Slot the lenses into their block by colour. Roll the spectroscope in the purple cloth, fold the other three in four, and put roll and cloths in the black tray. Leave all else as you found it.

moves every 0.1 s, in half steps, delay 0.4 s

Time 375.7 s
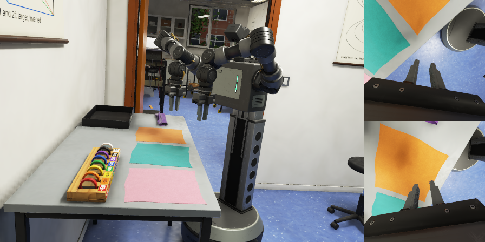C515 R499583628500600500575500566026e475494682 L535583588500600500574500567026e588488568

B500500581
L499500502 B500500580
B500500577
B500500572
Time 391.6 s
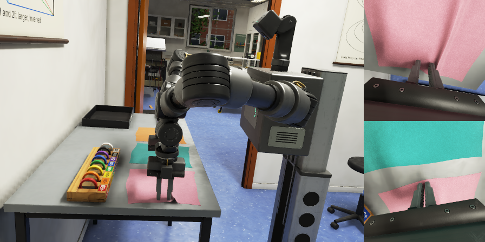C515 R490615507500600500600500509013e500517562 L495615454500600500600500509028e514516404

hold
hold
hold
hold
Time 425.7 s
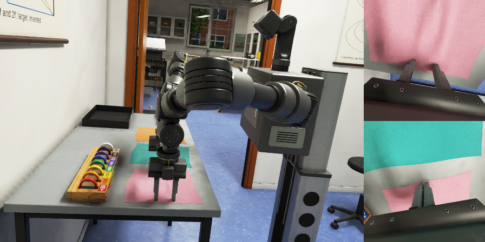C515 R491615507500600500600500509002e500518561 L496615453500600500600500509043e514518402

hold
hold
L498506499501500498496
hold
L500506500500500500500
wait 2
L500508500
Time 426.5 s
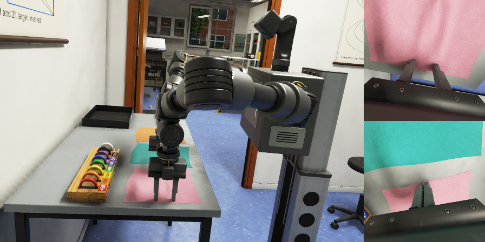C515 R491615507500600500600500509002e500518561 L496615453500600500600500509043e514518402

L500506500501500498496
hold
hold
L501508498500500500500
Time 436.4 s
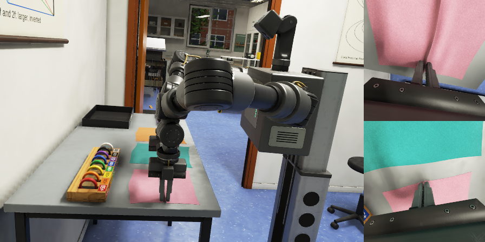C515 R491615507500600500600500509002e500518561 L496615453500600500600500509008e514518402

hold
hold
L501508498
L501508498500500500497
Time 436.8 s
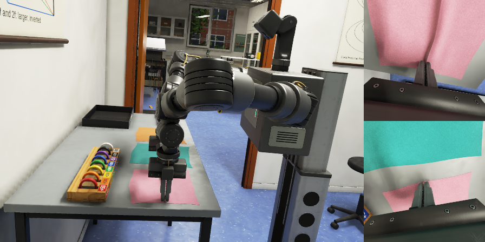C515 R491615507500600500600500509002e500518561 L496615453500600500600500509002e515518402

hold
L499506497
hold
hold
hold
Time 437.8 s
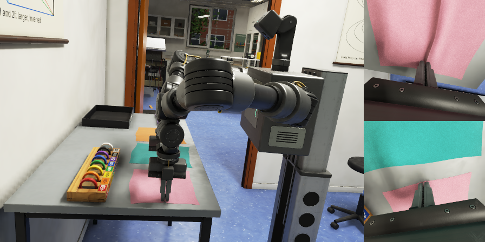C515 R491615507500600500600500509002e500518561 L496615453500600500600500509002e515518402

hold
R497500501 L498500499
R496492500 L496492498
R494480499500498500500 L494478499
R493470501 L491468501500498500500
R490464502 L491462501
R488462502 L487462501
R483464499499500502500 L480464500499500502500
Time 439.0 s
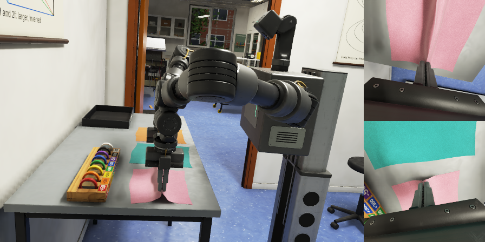C515 R488606507500600500600500510002e501513562 L493606453500600500599500510002e516513402

R470470500499502508500 L466470499499502508500
R468472499501502509500 L465472500499502508500e501478509
R468474499501502509500 L465474500501502509500
R467474501500502511500 L462476501499502513500
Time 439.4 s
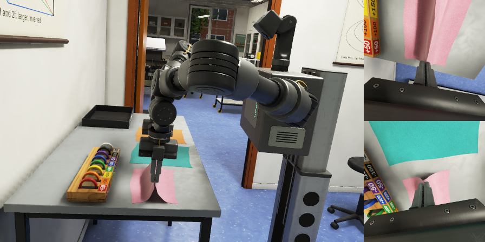C515 R482600507496600499600504509002e502509563 L487599453496600500599504509002e517509403

R464476502498502514500 L461476501498502514500
R462478501497502516500 L461478501497502516500
R461478501499502517500e508484497 L458478502499502517500
R463480500499502517500e509484495 L461480501499502517500
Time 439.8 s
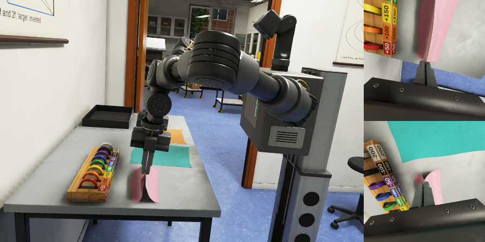C515 R475593507490599500599510508002e504505562 L479593453489599499599511508002e517505404

R468482499499502517500e506486501 L466484499500502515500
R475486502499502513500 L474488500499502513500
R482488501499500508500 L480490502498500510500
R489494500 L488494502
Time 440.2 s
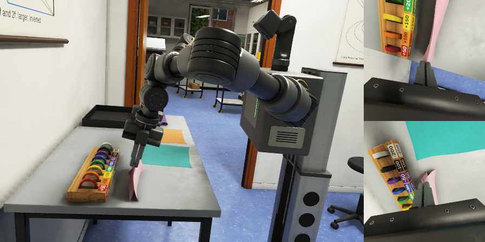C515 R467588508478598499597522506002e505502562 L470588453478597499597522506002e517503405

R496498500499500502500
hold
hold
hold
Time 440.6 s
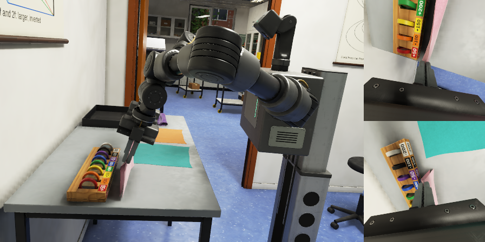C515 R462586508470595498595530505002e506499562 L465586453470595498595530505002e517503405

hold
L501500503
hold
L502498501
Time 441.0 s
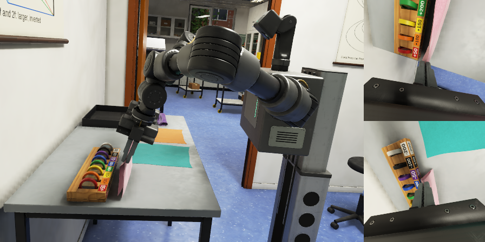C515 R462586508470595498595530505002e506499562 L465586453469595498595531505002e517503406

hold
hold
hold
hold
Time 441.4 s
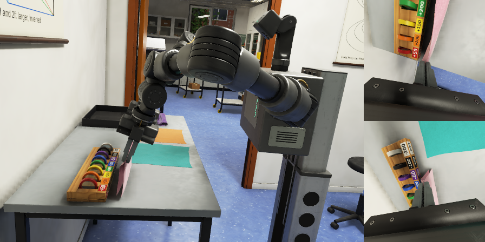C515 R462586508470595498595530505002e506499562 L465586453470595498595531505002e517503406

hold
hold
hold
hold
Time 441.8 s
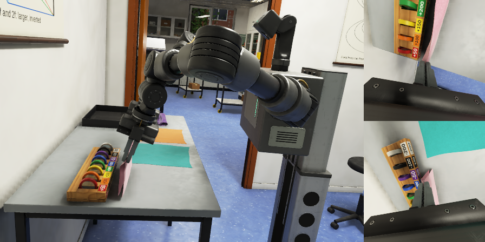C515 R462586508470595498595530505002e506499562 L465586453470595498595531505002e517502406

hold
R506502501501500503500 L504504502501502503500
R511506500500500504500 L510508502
R517510501499500506500 L517510501500500504500
R521514502499502508500 L522514500499500508500
R523516501499502508500 L523516501501500509500
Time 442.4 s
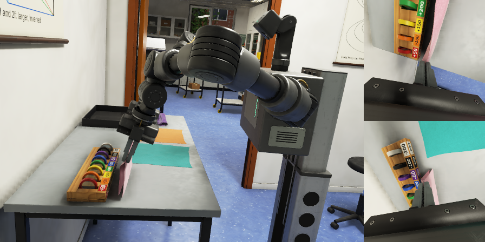C515 R462586508470595498595530505002e506499562 L465586453470595498595531505002e517502406

R525518502499500508500 L525518502501500507500
R526518500499500506500 L525520502499500506500
R525520502499500506500 L525522502499500506500e502506496
R525522502499500506500 L525522502499500506500
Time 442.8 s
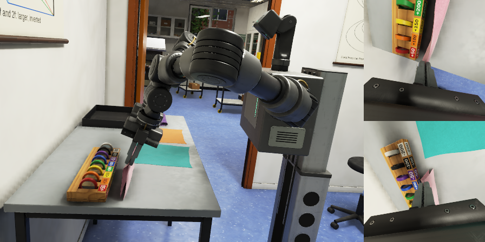C515 R465588508465594498594535505002e505500563 L468588453466594498594534505002e518504404

R525522502499500506500 L525520502499500506500
R525520502501500507500 L525522502499500506500
R525522502501500507500 L526522500499500506500
R523522501500500504500 L524522499499500506500
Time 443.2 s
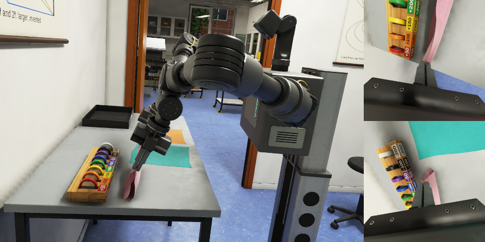C515 R470592508461592498592540504002e505501563 L473592453461592499592539505002e519506402

R523522501500500504500e502508486 L523522501
R525522502500500504500e504504484 L525522502498500504500
R525524502 L525522502
R525522502499500502500 L525522502
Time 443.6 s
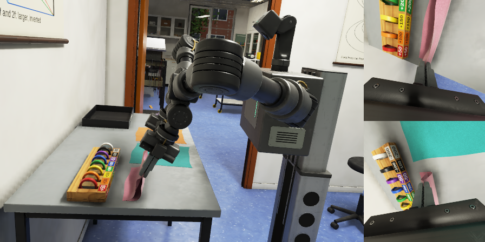C515 R476597508456590498590544505002e505503561 L479597454456590498590544505002e518509401

R525522502 L525522502
R525524502 L523522501
R525524502 L525524502
R525522502 L525524502
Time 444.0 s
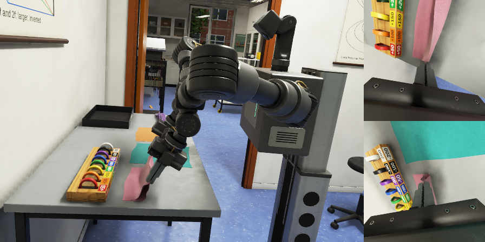C515 R481602508453588498588547505002e505505558 L484602454454589498588546504002e516512402

R525522502 L525522502e487514510
R523522501 L523522501e487500516
R522520500 L523520503e485480526
R519514502 L519516506502502501500e484460539
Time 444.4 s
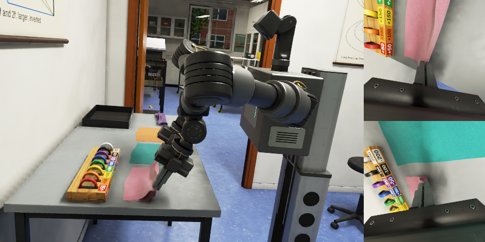C515 R486607509453588498588547504002e505508556 L489607454454589498588546505002e514515403

R514510502 L513508501e488446545
L505502498500500500500e494460530
Le500484511
hold
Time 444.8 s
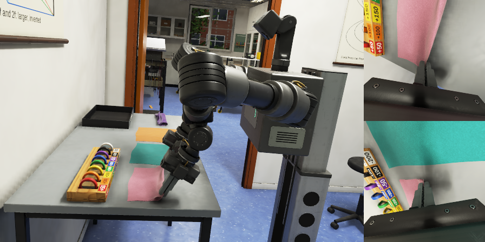C515 R491611509453588498588547504002e506511553 L494612454454589498588546504002e511515407

hold
hold
R502496501501500498513 L502496501499498497513e496484514
R504492500500500496516 L504492502499498497516e496468524
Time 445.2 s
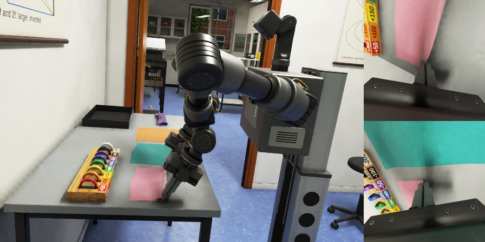C515 R493613509453588498588547504002e506512552 L496613455453588498588547504002e509507414

R507488499501500494500 L506488501500500496500e505466515
R509488499501500492520 L508486501499500491516
R509488499499500491500 L509486499500500489500
R508488501499500491500 L509486499502500490500
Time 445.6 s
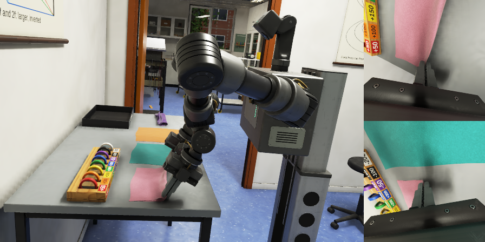C515 R493612509453588498588547505002e506512552 L496613454454589498589546505002e509506415

R506486502500500489500 L508486501502500490500
R504486502500500489503 L506486502499500491503e513488490
R502486501500500489500 L503486503500500489500e513494490
R502486501500500489500 L501486503500500489500e513494484
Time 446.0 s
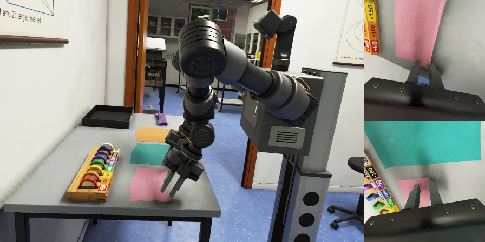C515 R495610509459591498591542505022e505510554 L498610454459591498591541505022e511500416

R502484501500500489500 L502486501500500489500e513496484
R504486502500500489500 L504486502500500489503e512498481
R504486502502500490500 L502486501500500489500e513498486
R501488503501500492503 L502486501501500492500e512498488
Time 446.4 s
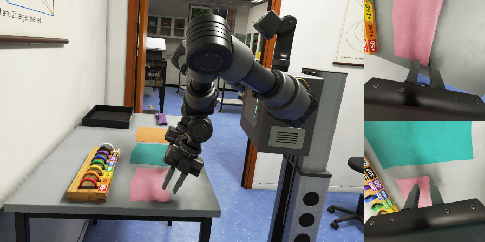C515 R496607509466594498594534505025e504508558 L499607455466594498594534505025e514497413

R501492503501500494500 L502492501501500494500e506500492
hold
hold
hold
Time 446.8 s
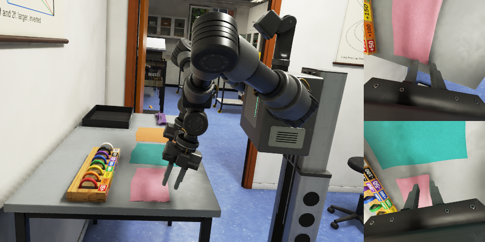C515 R496604509473596499596527505025e504506561 L499604455473596499596527505028e517496410

hold
hold
R499496513499500497500 L499496513499500497500e493504506
R495492528501500494503 L495492528501500494504e486510512
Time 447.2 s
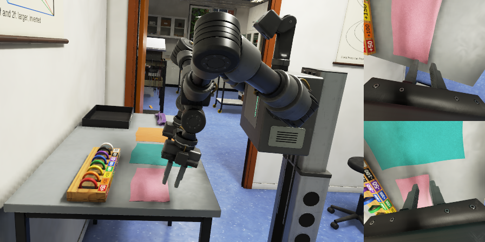C515 R497603509476597499597524505028e503506562 L499603455476597499597524505028e518496409

R491488546501500487500 L489488545501502487500e478514521
R488488558500500485506 L487486557500502485506e470508535
R488490569500502485500 L485488565500502485500e466496555
R489492576502502486500 L485490572501502487500
R488494580500502489500 L485494576502502490500
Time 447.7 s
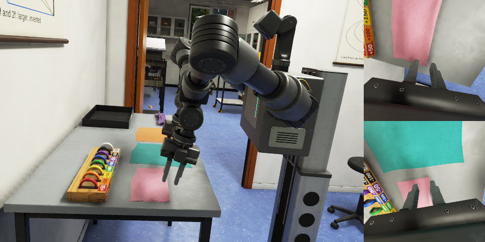C515 R496602513479598499598521505029e503505565 L499602459479598499598521505031e516497410

R488498580501502492504e498494577 L487500577501500492504
R488502580501502494500e501494574 L487502577501500494500
R489502578501502494500 L485500576500502496500
R489502578 L485502576500502496500
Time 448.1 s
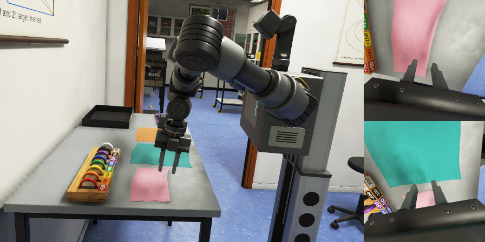C515 R493600528490599499599510504034e500504581 L495599473490599500599510503034e510497421

R488502580502502496503 L485502576500502496504
R489502578501502494500 L486502574502502496500e486504570
R489502578501502494500 L488504575502502496500e487504571
R491506579 L488506575502502496500e489510571
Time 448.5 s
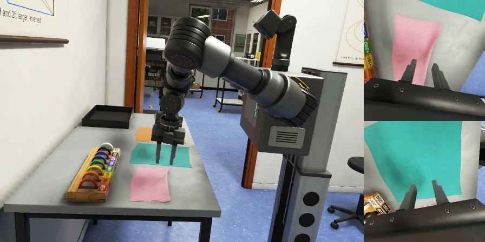C515 R491600545495600500600505503038e500503598 L492600490495600500600505503038e503497437

R492510575501500498500 L488510575502502496500
R492516570501502498500 L488516569
R491520561501502498500e515510547 L490520559
R495518548 L494518545500500500500
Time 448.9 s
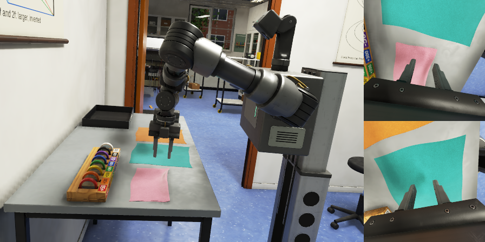C515 R488601562498600500600502501041e502504614 L490601506498600500600502501042e499499452

R497512532 L497512533
R499506517 L497506516
L500502504
hold
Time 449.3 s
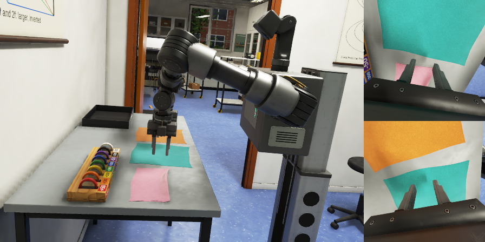C515 R487604577500600500600500500041e506506627 L487604521500600500600500501042e498503466

hold
hold
hold
R503508499 L503506499
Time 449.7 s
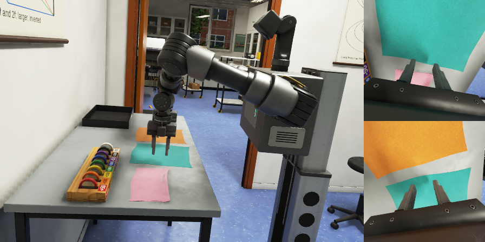C515 R487606580500600500600500500041e507507631 L487606524500600500600500501042e497505471

R505514498500498500500 L505514498
R504520500 L508520497
R504520500501498498500 L508520497
R504522500 L505520498500498500500
R503520499 L503520499
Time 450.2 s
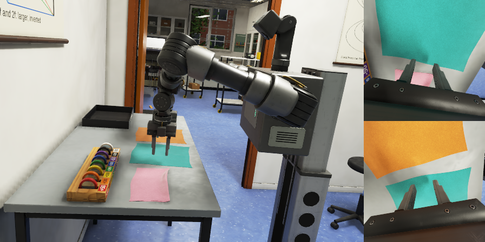C515 R487606580499600500600501500041e507508630 L487606524500600500600500501042e497505471

R500520500 L503522499
R500518500 L500518500
L500510500
hold
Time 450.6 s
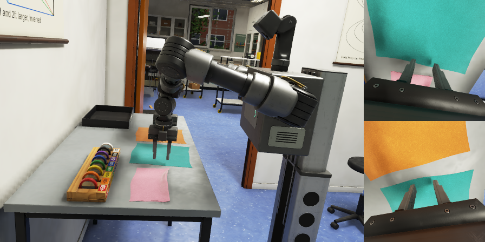C515 R488610580500600500600500502041e505511630 L488610523500600500600500501042e496508471

hold
hold
R500502500 L500502500
R500508500 L500506500
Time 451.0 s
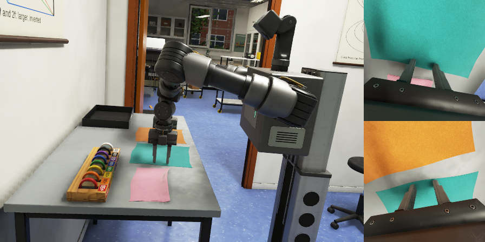C515 R488614580500600500600500502041e505514630 L488614523500600500600500502042e495511471

R500512500 L500512500
R500510500 L500510500
R500508500 L500508500
hold
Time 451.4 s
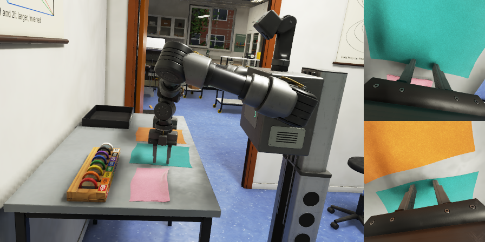C515 R488614580500600500600500502041e505514630 L489614523500600500600500502042e495512471

R500506500 L500506500
hold
hold
hold
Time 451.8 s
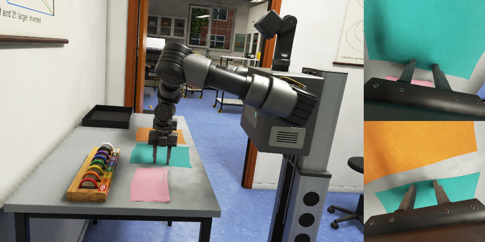C515 R488615580500600500600500502041e504515629 L489615523500600500600500502041e495513472

R500504500498500499497 L500504500500500500496
hold
R500504500500500500500 L500506500
R500506500500500500497
hold
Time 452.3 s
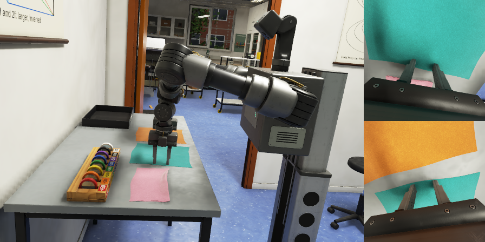C515 R488615580500600500600500502041e504515629 L489615523500600500600500502041e495513472

R500504500 L498504499
R500504500501500498497 L498506499500500500496
R500506500
R500506500500500500497 L498506499500500500495
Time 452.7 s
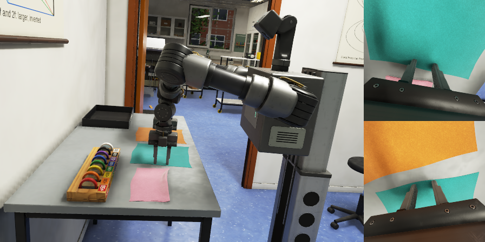C515 R488615580500600500600500502035e504515630 L489615523500600500600500502037e495513472

L498504499
R500506500500500500497
L498506499
R500504500500500500497 L498506499500500500496
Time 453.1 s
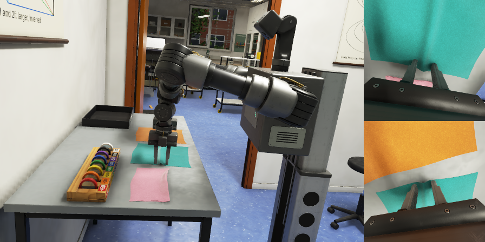C515 R488615580500600500600500502030e504515630 L489615523500600500600500501029e495513471

hold
R499506502501500498496 L498506499500500500495
hold
R500506500500500500496 L498506499500500500496
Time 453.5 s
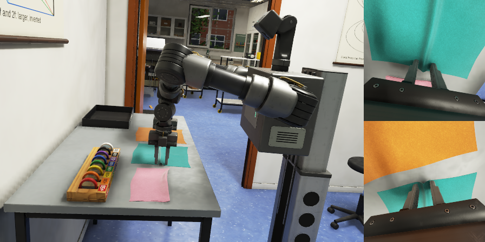C515 R488615580500600500600500502024e504515630 L489615523500600500600500501025e495513471

hold
R499506502500500500496 L498504499500500500495
hold
R499504502501500498496 L498506499500500500497
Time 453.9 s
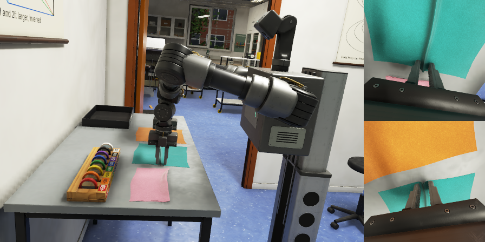C515 R488615580500600500600500502017e504515630 L489615523500600500600500501017e495513471

hold
R500506500500500500497 L500506500500500500497
hold
R500506500500500500497 L500506500500500500497
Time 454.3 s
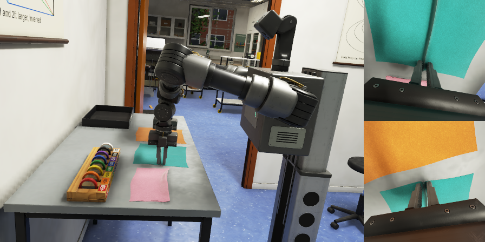C515 R488615580500600500600500502009e504515630 L489615523500600500600500501009e495513471

hold
hold
hold
hold
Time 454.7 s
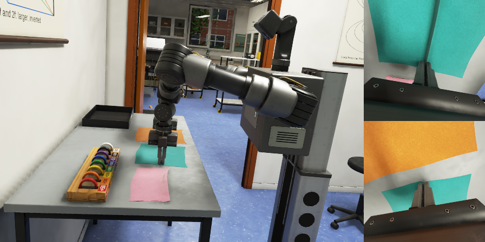C515 R488615580500600500600500502002e504515630 L489615523500600500600500501002e495513471

R500504500
L500504500
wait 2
R497494501 L498494499
R496484500 L494484499498498499500
R493472501 L492472499
R493466501 L492466499
R491462501 L491462501
R489464500 L489464500
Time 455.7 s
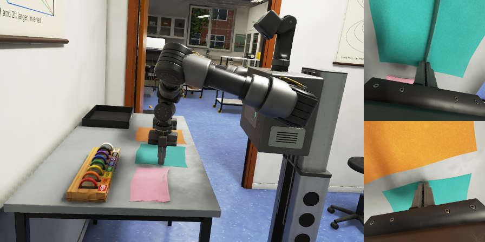C515 R487614580500600500600500502002e504515630 L488614523500600500600500501002e495512471

R483468499501500503500 L483468499499500502500
R478472500500500504500 L477470499500500504500
R476472501499500506500 L474472500499500506500
R471472501499500506500 L474474500499500506500
